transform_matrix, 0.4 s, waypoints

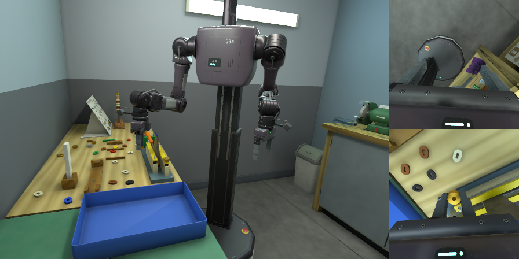R 420 -262 923, 1 -2 -100, -95 -32 0, 25. L 222 241 911, 0 0 -100, 93 -36 0, 110. Base. Camera 1185 283 1252, -90 -35 -26, -37 93 5
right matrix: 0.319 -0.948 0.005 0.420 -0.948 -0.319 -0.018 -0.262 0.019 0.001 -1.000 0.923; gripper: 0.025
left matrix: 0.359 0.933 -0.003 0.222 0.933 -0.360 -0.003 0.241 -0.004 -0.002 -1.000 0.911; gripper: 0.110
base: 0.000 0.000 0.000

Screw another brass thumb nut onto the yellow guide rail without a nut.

right matrix: 0.432 -0.902 -0.003 0.396 -0.902 -0.432 -0.014 -0.219 0.011 0.008 -1.000 0.909; gripper: 0.000
left matrix: 0.360 0.933 -0.003 0.222 0.933 -0.360 -0.002 0.241 -0.003 -0.002 -1.000 0.911
